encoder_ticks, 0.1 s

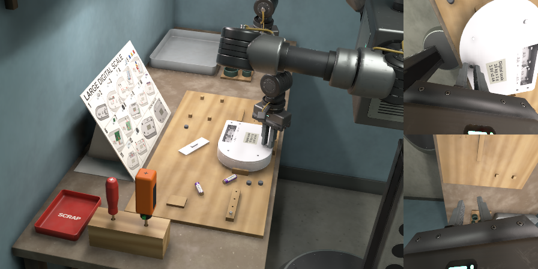R joints 120 35 -124 127 -71 8 -114, 444 -291 200, 4 -13 -99, 94 33 0, 30. L joints 95 3 -113 124 -68 -9 87, 354 61 75, 0 0 -100, 86 -51 0, 15. Torso joints 786. Base. Camera 311 1420 936, 16 -83 -53, -98 -21 5
3414,2446,635,3488,1244,2134,755,30,3127,2087,758,3459,1275,1950,3040,15,786,0,0,2048

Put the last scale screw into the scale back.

3414,2445,636,3488,1243,2134,757,30,3148,2117,768,3486,1271,1966,3038,20,786,0,0,2048
